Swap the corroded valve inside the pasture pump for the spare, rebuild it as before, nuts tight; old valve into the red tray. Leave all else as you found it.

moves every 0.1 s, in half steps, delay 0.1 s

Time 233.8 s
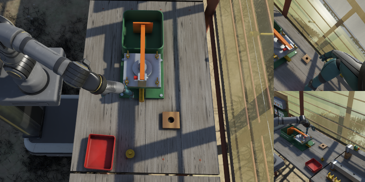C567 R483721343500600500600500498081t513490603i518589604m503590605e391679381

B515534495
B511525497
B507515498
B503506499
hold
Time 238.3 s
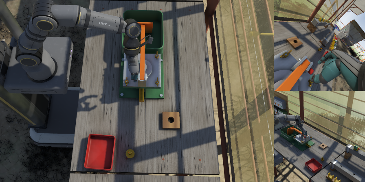C567 R497759377500600500498500400025t513513605i513565605m505536563e420688400

R500500500
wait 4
R502498498
hold
hold
hold
R502514498t500504500i500497500
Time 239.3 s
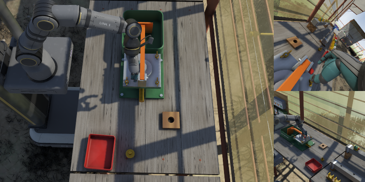C567 R497759377500600500497500400025t513513605i513565605m505536563e420688400

R502526498t500506500i500495500
R504538497
R504540497t500505500i500496500
R502530498t500504500i500496500
Rt500504500i500496500
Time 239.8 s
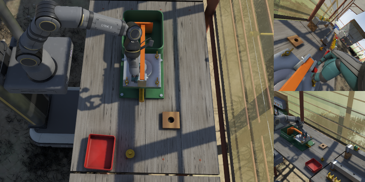C567 R497764377500600500497500400016t513520605i513560605m505536563e422689400

Rt500504500i500496500
Rt500504500i500496500
Rt500504500i500496500
Rt500504500i500495500
Rt500505500i500495500
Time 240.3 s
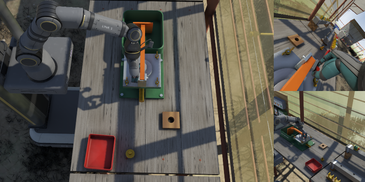C567 R497766377500600500497500400007t513525605i513554605m505536563e422690400

Rt499500500i500495500
Rt500505498i500496498m500500499
Rt501510497i501491497m500500498
Rt502515495i502488495m500500497
R498500500
